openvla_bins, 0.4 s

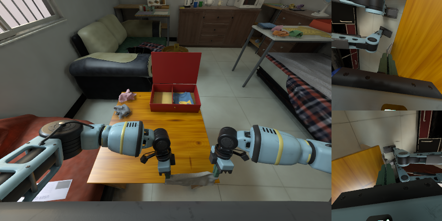R 237 299 525, -5 91 40, 0 40 -91, 2. L 9 303 521, 14 91 40, 1 -41 91, 2. Base. Head 0 50. Camera 1226, 0 -64 -77

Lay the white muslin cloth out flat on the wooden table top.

128 112 155 117 128 128 5 127 113 156 118 128 125 6 128 128 128 128 128
